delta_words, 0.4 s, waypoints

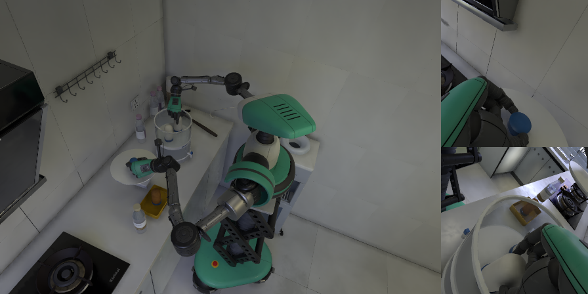R -133 1126 1256, 1 100 1, 0 1 -100, 26, tips 14 18 124, 15 75 125, 7 44 66, -10 40 58, -21 39 53. L -286 1020 831, -45 58 68, 84 1 55, 17, tips 15 -24 124, 14 -69 126, 6 -45 63, -10 -43 56, -22 -42 51. Base. Camera 1366, 8 73 68, 99 -11 0

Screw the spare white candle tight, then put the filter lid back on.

R down 1 cw 49 tipleft 1 close 14t502520496i502480495m500501496r499502498l500500499 L right 0 close 14t502482495i503518495m500500500r500500500l501500500 B500500500
